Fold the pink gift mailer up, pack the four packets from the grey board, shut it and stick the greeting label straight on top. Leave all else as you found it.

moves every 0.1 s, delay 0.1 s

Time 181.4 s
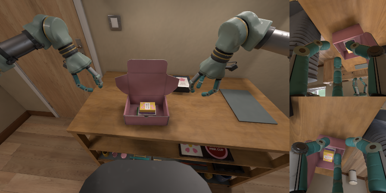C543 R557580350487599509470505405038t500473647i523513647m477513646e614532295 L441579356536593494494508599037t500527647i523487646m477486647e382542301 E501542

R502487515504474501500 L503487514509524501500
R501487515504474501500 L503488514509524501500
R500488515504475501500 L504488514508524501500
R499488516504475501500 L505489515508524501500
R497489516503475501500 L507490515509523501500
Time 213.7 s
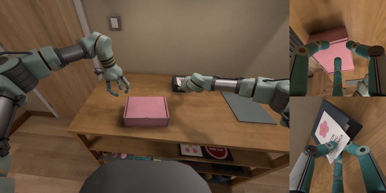C543 R562615403507564577494577437003t500490647i507505645m493505645e604556308 L466597368521598500477505597039t500528647i524486647m476486646e404544317 E501542

R499494495
R499486492499500500500
R498471488497500500500
R497456483495500501500e504469495
R494443477494500501500t500506497i496497498m504498499e503457493
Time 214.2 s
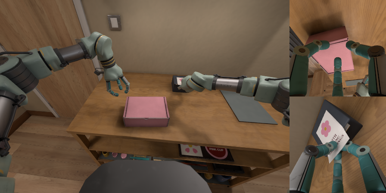C543 R562612401507565576494576436002t500491647i506505645m492504644e605554307 L466597367521598499477505597039t500528647i524486647m476486646e404544316 E501542

R488440471494499501500t500507497i495496497m505497498
R477449461495498500500t500508496i494496496m506496497
R467462453496497500500t500509496i493495496m507496496
R459476447497497500500t500509495i492494495m508495495
R454485444498497500500t500510494i491493494m509494494
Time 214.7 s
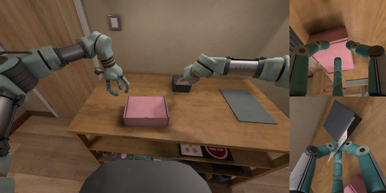C543 R556592389506570572494572431000t500492646i506505645m493505644e607537303 L466597368521598500477505597039t500528647i524486647m476486646e405544317 E501542

R452489443499497500500
R451491443500496500500e479480508
R449492445500496500500
R447493448500496500500
R442496456
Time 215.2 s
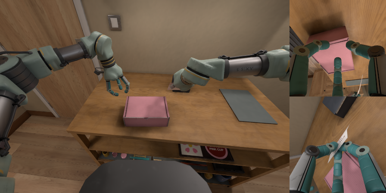C543 R538587368502570571497571430000t500493646i505504644m493504644e601529305 L466597368521598499477505597039t500528647i524486647m476486646e405544317 E501542

R437499466500498500500
R432503478
R431505488
R437506494
R448505497e445501514
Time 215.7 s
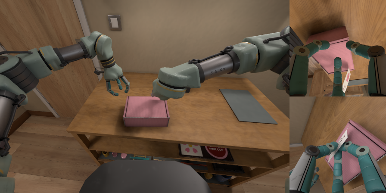C543 R513587355500570571499571430000t500493646i505504644m493504644e579524314 L466597368521598500477505597039t500528647i524486647m476486646e405544317 E501542

R467503498e466502508
hold
hold
hold
hold
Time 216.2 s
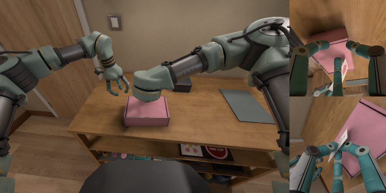C543 R499589355501571571500571429000t500493646i505504644m493504644e565524317 L466597368521598500477505597039t500528647i524486647m476486646e405543317 E501542

hold
hold
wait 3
R502505502500498500500 L513501501500502502500
R502510504 L525503503501505505500
R502516500500497500500 L538505506501508507500
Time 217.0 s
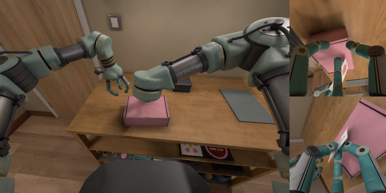C543 R499589355500570571500571430000t500493646i505504644m493504644e565524318 L466597368520598500477505597039t500528647i524486647m476486646e405543317 E501542

R502519492 L545506507501509509500
R501520485 L547507508501509509500
R501521481 L547507507502509510500
R500521480 L546507507502510509500
R500522481e489507504 L545508506502509509500
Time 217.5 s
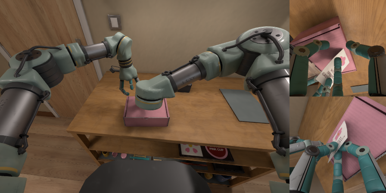C543 R499597352498570571502571430000t500493646i505504644m493504644e565529319 L482600371509600499488503599039t500528647i524486647m476486646e425541323 E501542

R500523483t500510495i490493494m509494495e486504503 L539512503501508507500
R500524486e486505503 L533517500501505505500
R500522489 L523521497
R500519492 L517522496
R500512495 L509520496
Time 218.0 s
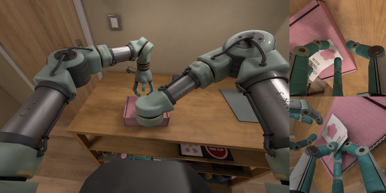C543 R499606346498570571501571430000t500492646i505504645m493504644e559531320 L497606373500600500498500600039t500528647i524486647m476486646e444543325 E501542

L504516497
L501510498
hold
R500499498
Lm499499501
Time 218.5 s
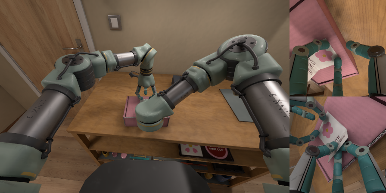C543 R500610346498570571501571430000t500492646i505504645m493504644e559533321 L499610372500600500498500600039t500528647i525487646m476487646e446546326 E501542

hold
Li499499501
Rt500505497i495497497m505497497
Rt500501500i499500500m501500500
Rt500498500i501501500m499501500 Lm499499502
Rt500497500i503502500m497501500
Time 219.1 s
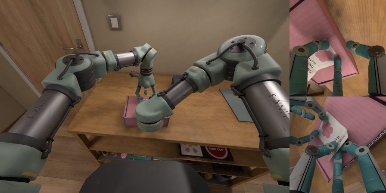C543 R500610346498570571501571430000t500492647i506504645m493504645e559533322 L499610372500600500498500600040t500528647i525486646m476486646e446546326 E501542

Rt500496499i504502499m497502499
Rt500492500i507503500m493503500 Lm498499502
Ri509504501m491504501
Ri511503502m492504502 Li498499501
Ri512503502m496502502
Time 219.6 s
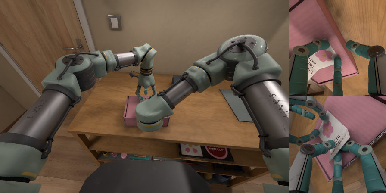C543 R499610346498570571502571430013t500484647i509508645m487508645e559533322 L499610372500600500498500600039t500528647i525486647m477486647e446546326 E501542

Ri512502503m501500501
R502499495i512502503 Lm498499501
R502498487500501500500i511501503m502499500 Lm498498501
R502498479500502500500i511501503
R501497473500502500500i505500502 L500506499i501500501
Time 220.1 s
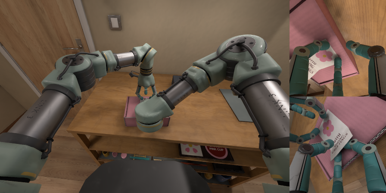C543 R499610345498570571501571430022t500482647i517510646m484509646e558533322 L499610372500600500498500600039t500528647i523485647m475486647e446546326 E501542

R502495473498502501500i496499500
R506494475495502502500i493499499
R514491479489502505500 Li501500501
R523489485484502507500i496499499
R530487490479502510500 Li502501501m498498501
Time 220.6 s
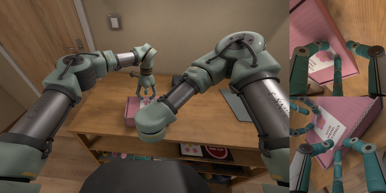C543 R501608335498573568498568427022t500482647i518510647m485509646e557531321 L499610373500600500498500600039t500528647i523485647m476486647e447546326 E501542

R535486494477502511500e584510482
R539485498477503512500 L500502499500501500500
R543484503477505512500 L500494498500502500500m498498501
R549483510478508512500 L500490492500503500500t500505500i507498500m493495501
R555482517479511511500 L500490480i508498500m492495500
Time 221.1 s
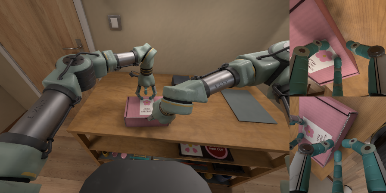C543 R514603332489589544487543410020t500482647i516509647m485509646e588535314 L499610372500600499498501600040t500528647i524485647m476486647e446546326 E501542

R560481522481514510500 L500491467i505498500m496498500
R562481525481515509500 L499495457i501499500m500500499
R562481527481516509500 L498497454m502502500
R563482528481516509500 L498500455
R559483526482515508500 L498505464500500500500m501501500
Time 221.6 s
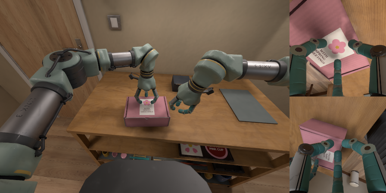C543 R537597339481596521467514407020t500482647i516509647m485509646e612539299 L499608361500600500500500600051t500533647i530484647m471483647e438543325 E501542

R552485523485513507500 L499510476
R537488516489510505500 L499514488
R521492509 L499515495
L499512498
Li499500500
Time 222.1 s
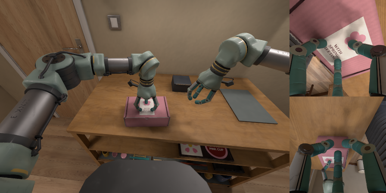C543 R556592348474596505451492413020t500482647i516509647m485509646e618540293 L499611352500600501500499600050t500532646i530483647m472483647e434545325 E501542

Li499500500
hold
Li498499500
hold
Lt500501501
hold
R498499500
R498500501 Li497500500
hold
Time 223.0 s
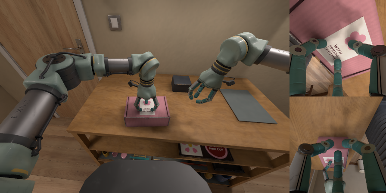C543 R557592349474596505451492413020t500482647i516509647m485509646e619540293 L500611352500600502500498600050t500533646i530483646m471484646e434545326 E501542

Lt500501502
R499499500
Lt500502502
Li498500501
L498509498t500507502i503498501m496498501
